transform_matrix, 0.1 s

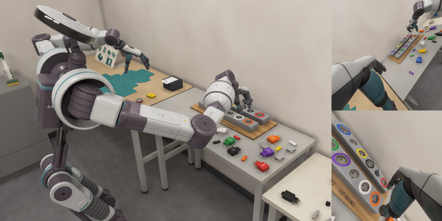R 927 -189 142, 9 -34 -94, 97 23 0, 37, tips 21 19 154, 21 97 155, 9 55 92. L 535 397 325, 0 0 -100, -97 26 0, 119, tips 22 14 152, 30 -130 154, 6 -130 154. Base. Camera -148 -1252 1008, 40 77 -50, 86 -51 -9
right matrix: -0.216 0.973 0.085 0.927 0.911 0.232 -0.342 -0.189 -0.353 0.004 -0.936 0.142; gripper: 0.037; thumb: 0.021 0.019 0.154; index: 0.021 0.097 0.155; middle: 0.009 0.055 0.092
left matrix: -0.258 -0.966 -0.003 0.535 -0.966 0.258 0.004 0.397 -0.003 0.004 -1.000 0.325; gripper: 0.119; thumb: 0.022 0.014 0.152; index: 0.030 -0.130 0.154; middle: 0.006 -0.130 0.154
base: 0.000 0.000 0.000

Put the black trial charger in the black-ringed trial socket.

right matrix: 0.011 1.000 0.000 0.896 0.977 -0.011 -0.212 -0.204 -0.212 0.002 -0.977 0.136; index: 0.021 0.098 0.155
left matrix: -0.257 -0.966 -0.003 0.535 -0.966 0.257 0.005 0.397 -0.004 0.004 -1.000 0.325
